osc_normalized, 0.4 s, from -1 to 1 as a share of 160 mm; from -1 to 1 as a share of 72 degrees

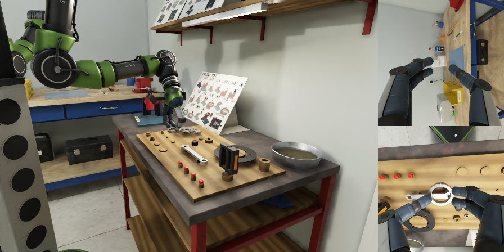R 228 -416 964, -2 -2 -100, 68 73 -2, 34, tips 0 -25 129, 12 26 131, -12 26 131. L 610 413 1241, 89 33 -30, -29 -10 -95, 30, tips 0 24 145, 12 -23 146, -12 -23 146. Base. Camera -504 -705 1223, 91 29 -30, 31 -95 1

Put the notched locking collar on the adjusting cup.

[0.298, 0.311, 0.119, 0.004, 0.001, 0.224, 0.70, 0.000, 0.000, 0.000, 0.000, 0.000, 0.000, 0.000, 0.000, 0.000, 0.000, 0.000, 0.000, 0.000, 0.000, 0.000, 0.52, 0.000, 0.000, 0.000, 0.000, 0.000, 0.000, 0.000, 0.000, 0.000, 0.000, 0.000, 0.000]
